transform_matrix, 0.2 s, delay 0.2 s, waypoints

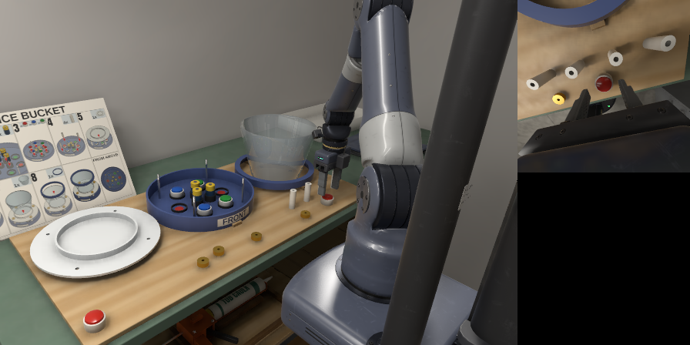R 378 -270 63, 0 0 -100, 1 -100 0, 55. Base. Camera -206 607 583, 64 -64 -42, -69 -72 4
matrix: 1.000 0.008 -0.005 0.378 0.008 -1.000 0.005 -0.270 -0.005 -0.005 -1.000 0.063; gripper: 0.055
base: 0.000 0.000 0.000

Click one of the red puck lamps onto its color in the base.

matrix: 1.000 0.008 -0.001 0.378 0.008 -1.000 0.006 -0.270 -0.001 -0.006 -1.000 0.034
base: -0.001 0.000 0.000
